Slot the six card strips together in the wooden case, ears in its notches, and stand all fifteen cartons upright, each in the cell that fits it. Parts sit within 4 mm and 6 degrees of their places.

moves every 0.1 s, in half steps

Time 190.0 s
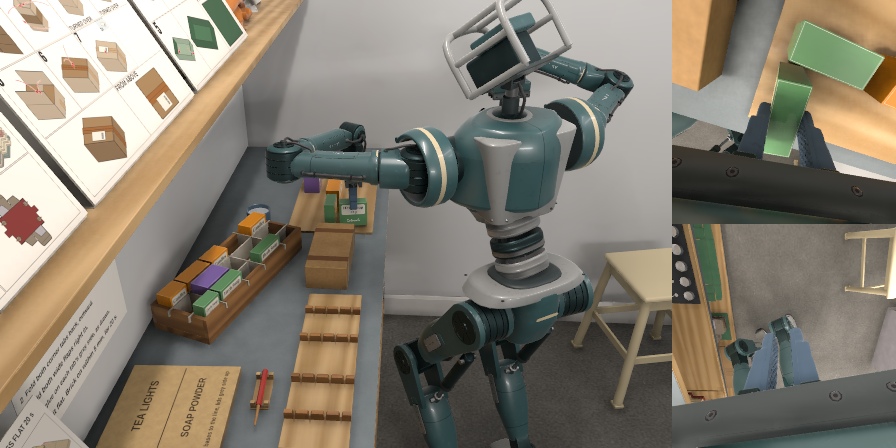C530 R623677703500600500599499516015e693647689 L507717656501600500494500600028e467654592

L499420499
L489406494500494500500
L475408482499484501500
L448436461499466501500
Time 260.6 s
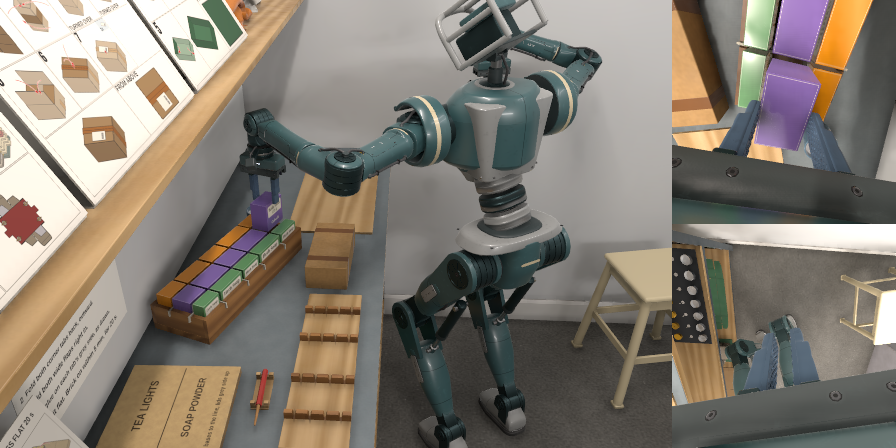C530 R623677761500600500598499520015e692647750 L449697624500600501409500542048e501653571

L501532499
L501526499
L500518500
L499512501
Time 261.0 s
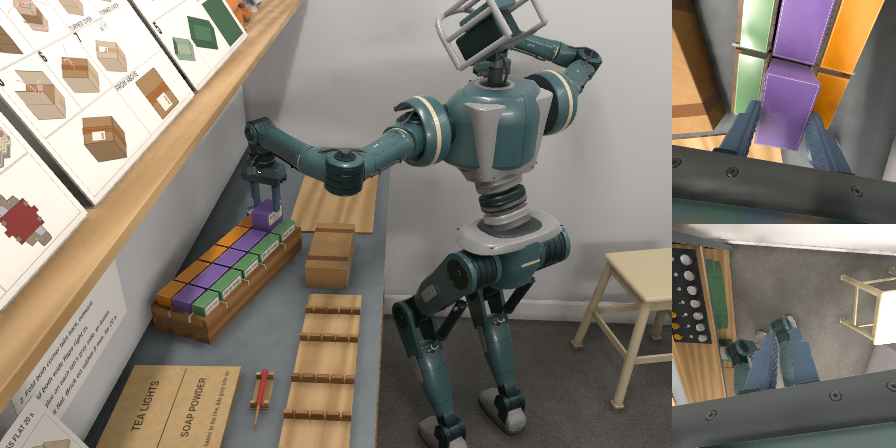C530 R623677761500600500598500520015e692647750 L449702624500600501409500542048e502653571

L500510500
L500506500
hold
hold
hold
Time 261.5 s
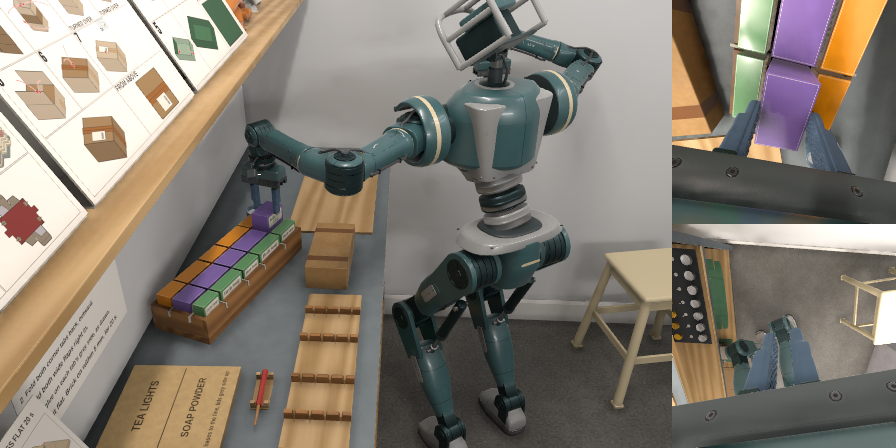C530 R623677761500600500598499520015e692647750 L449704624500600501409500542048e502653570

L501510501
L501524501
L500532500
L500534500e497510500
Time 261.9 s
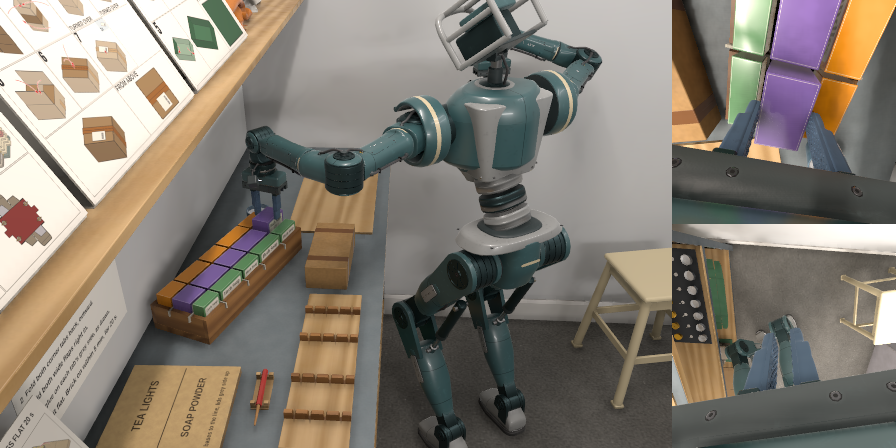C530 R622677761500600500598500520015e692647750 L449709624500600501409500542048e502652570

L500526500e499510501
L500516500
hold
L500502500500500500510
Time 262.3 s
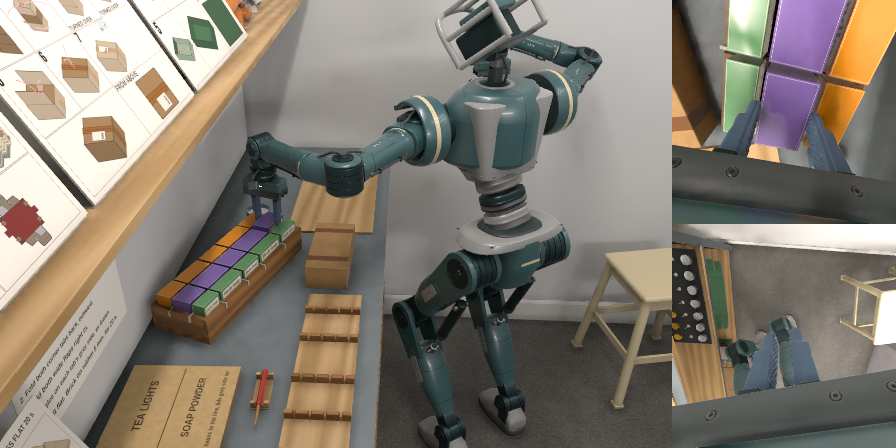C530 R623677761500600500598499520015e693647750 L449712624500600501409500542048e502654570

L500500500500500500507
hold
hold
L500498500
L500490500
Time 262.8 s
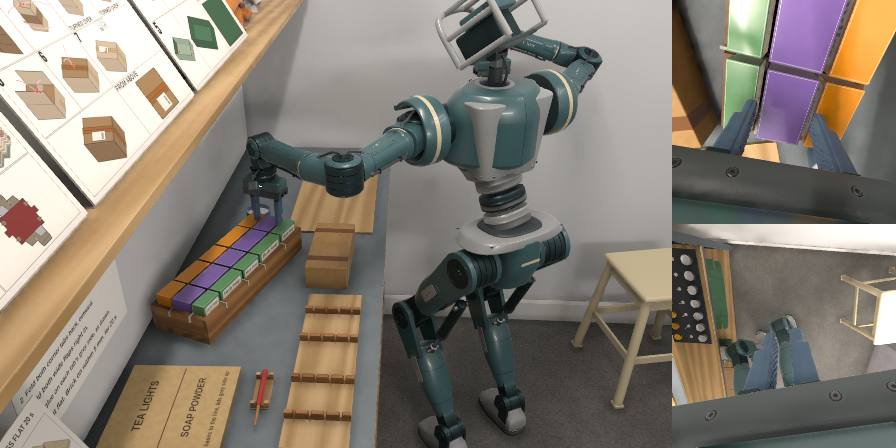C530 R623677761500600500598500520015e693647750 L449712624500600501409500542055e502654570

L500476500
L501454499
L506434500499500499508
L520424498
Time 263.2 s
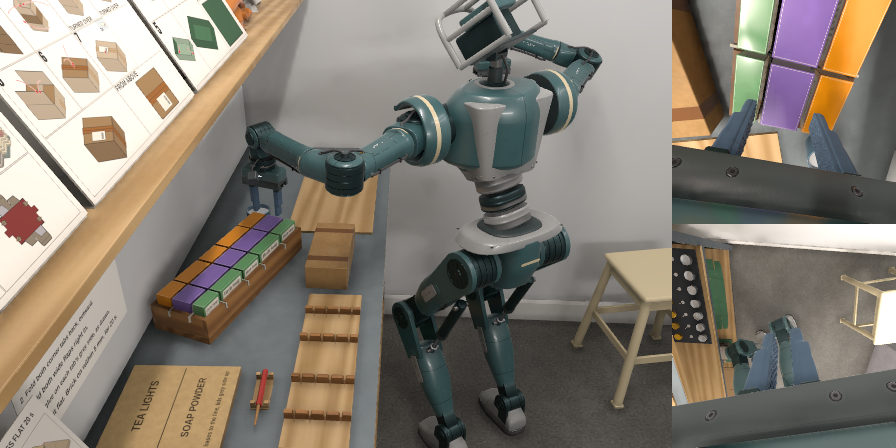C530 R623677761500600500598499520015e692647750 L450703624500600501409500542060e502653570

L540428496500500500515
L561444493e539470478
L577460492500500500514
L581470494
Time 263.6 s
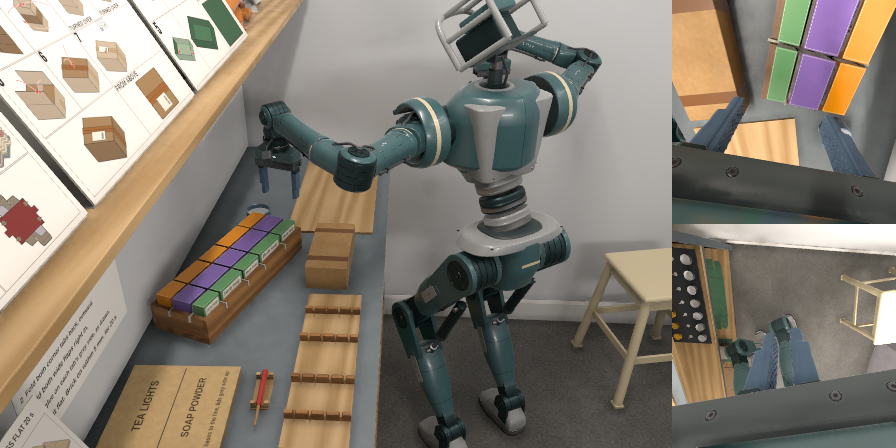C530 R623677761500600500598499520015e692648750 L462690623500600500409500542084e509648566

L572476493500500500505
L554486494
L534492496
L516496499
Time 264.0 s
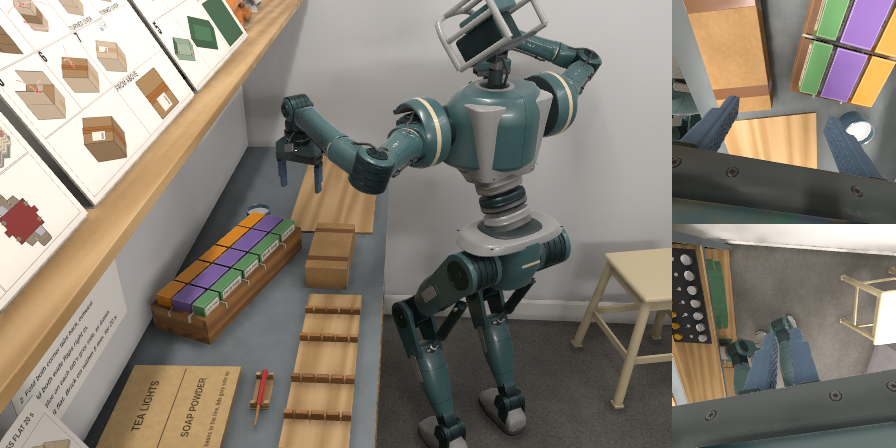C530 R623677761500600500598500520015e692647750 L473686622500600500409499542089e517648562

hold
hold
L500502500
L499502499
L493500490497500500500
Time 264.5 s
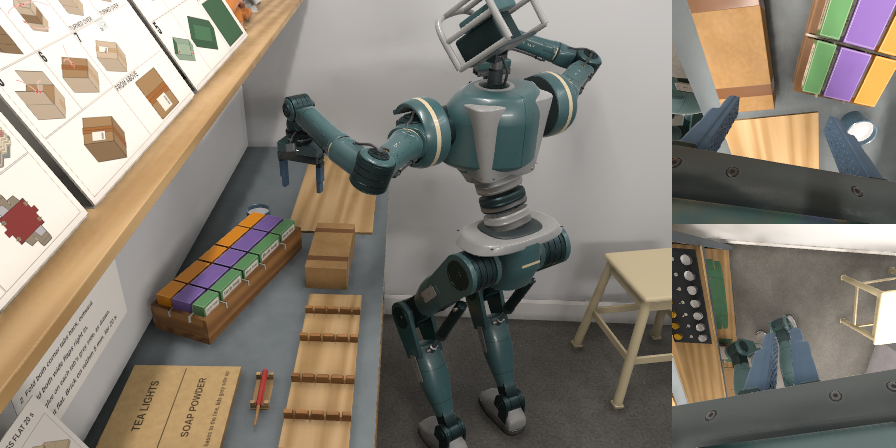C530 R623677761500600500598500520015e692647750 L474686622500600500409500542089e517648562

L483500478493500501500
L468502459488500505500
L454504441483500508500
L446504430480500510500
